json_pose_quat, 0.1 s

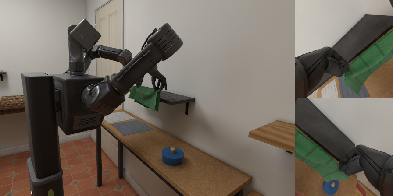R 446 -112 369, 0 0 -100, 100 -9 0, 0, tips 13 31 104, 18 41 105, 3 39 105, -10 38 102, -23 73 92. L 461 77 370, 0 0 -100, -100 8 0, 0, tips 15 -30 104, 18 -41 105, 4 -37 105, -10 -39 103, -23 -40 92. Base. Camera -204 -803 519, 63 75 -20, 77 -64 3
{"right": {"position": [0.446, -0.112, 0.369], "rotation": [0.002, -0.737, -0.676, 0.000], "gripper": 0.000, "thumb": [0.013, 0.031, 0.104], "index": [0.018, 0.041, 0.105], "middle": [0.003, 0.039, 0.105], "ring": [-0.010, 0.038, 0.102], "little": [-0.023, 0.073, 0.092]}, "left": {"position": [0.461, 0.077, 0.370], "rotation": [0.001, -0.677, 0.736, 0.001], "gripper": 0.000, "thumb": [0.015, -0.030, 0.104], "index": [0.018, -0.041, 0.105], "middle": [0.004, -0.037, 0.105], "ring": [-0.010, -0.039, 0.103], "little": [-0.023, -0.040, 0.092]}, "base": [0.000, 0.000, 0.000]}

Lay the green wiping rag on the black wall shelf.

{"right": {"position": [0.469, -0.124, 0.365], "rotation": [0.001, -0.737, -0.676, -0.001], "thumb": [0.017, 0.059, 0.089], "index": [0.015, 0.022, 0.095], "middle": [0.004, 0.030, 0.100], "ring": [-0.010, 0.039, 0.102], "little": [-0.023, 0.074, 0.092]}, "left": {"position": [0.484, 0.065, 0.366], "rotation": [0.001, -0.677, 0.736, 0.000], "thumb": [0.017, -0.061, 0.088], "index": [0.015, -0.022, 0.095], "middle": [0.004, -0.029, 0.100], "ring": [-0.010, -0.039, 0.102]}}
